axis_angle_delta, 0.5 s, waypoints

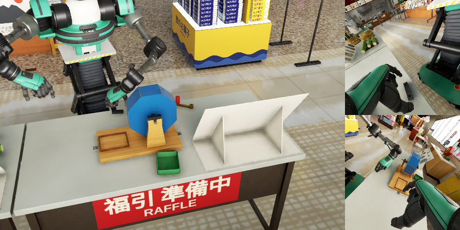R 563 -322 264, -17 6 -98, 29 96 0, 54, tips 15 0 124, 15 94 125, 6 43 74, -10 41 66, -21 39 60. L 429 11 49, -24 10 -97, 38 93 0, 52, tips 16 -1 124, 15 -94 125, 6 -43 73, -10 -40 65, -22 -39 59. Base. Camera 1804 -356 951, -74 36 -57, 44 90 -1

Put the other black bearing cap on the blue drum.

right position: 0.0 0.0 0.0; gripper: 5.4; thumb: 0.0 0.0 0.0; index: 0.0 0.0 0.0; middle: 0.0 0.0 0.0; ring: 0.0 0.0 0.0; little: 0.0 0.0 -0.1
left position: -0.1 0.0 -0.8; rotation: -0.05 -1.00 -0.03 0.2; gripper: 5.4; thumb: 0.0 0.2 0.1; index: 0.0 -0.1 0.0; middle: 0.0 0.0 0.1; ring: 0.0 0.0 0.1; little: 0.0 0.0 0.1
base: 0.0 0.0 0.0
